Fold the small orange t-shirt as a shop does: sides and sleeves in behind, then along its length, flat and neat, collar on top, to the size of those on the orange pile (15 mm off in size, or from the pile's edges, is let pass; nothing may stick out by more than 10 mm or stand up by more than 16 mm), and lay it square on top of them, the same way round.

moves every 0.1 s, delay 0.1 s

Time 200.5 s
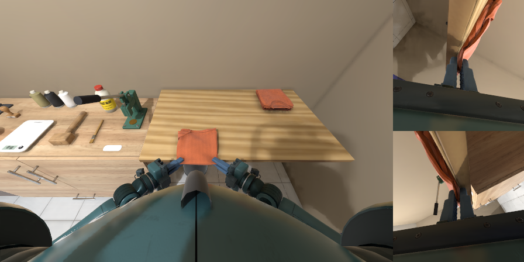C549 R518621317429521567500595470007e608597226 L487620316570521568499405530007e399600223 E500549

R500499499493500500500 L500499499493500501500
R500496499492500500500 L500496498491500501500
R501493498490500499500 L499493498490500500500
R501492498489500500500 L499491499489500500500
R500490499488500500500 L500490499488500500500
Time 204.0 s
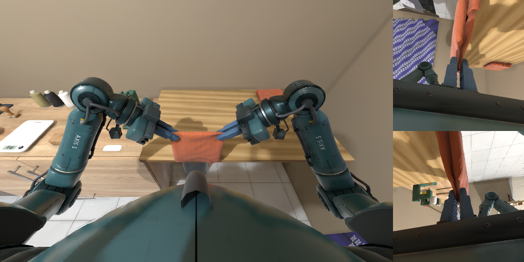C549 R518579314429571506500509400007e597594275 L487578313570571507500491600007e408594276 E500549

R500488500497500500500 L500488500497500500500e495488511
R500490500497500500500 L500490500497500500500
R500491501e504491508 L500492500
R500494500498500500500e508490505 L500494500499500499500
R500496500e508492502 L500496500499500499500
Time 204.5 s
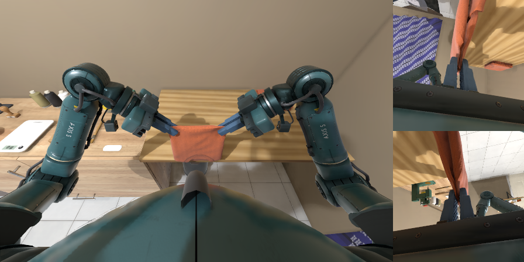C549 R518573314430571503500505400007e596590280 L487572313571571503500496600007e406588282 E500549

Re504496501 L500498500499500500500
hold
hold
hold
hold
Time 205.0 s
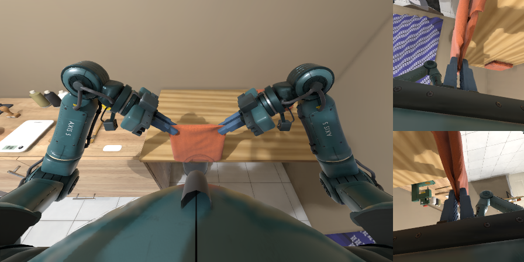C549 R518572314430571502500504400007e598588281 L487571313571571503500497600007e407588282 E500549

hold
hold
hold
hold
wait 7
R500500498 L500500499
